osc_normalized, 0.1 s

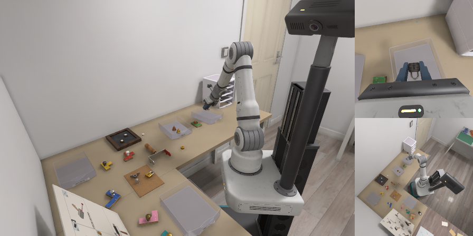R 236 -547 884, 38 -46 -80, -78 -63 0, 29. Base. Camera 299 794 1489, 10 -88 -46, -99 -10 -4

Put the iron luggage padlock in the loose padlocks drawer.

[-0.019, -0.003, -0.070, 0.000, 0.000, 0.000, 1.00, 0.000, 0.000, 0.000]
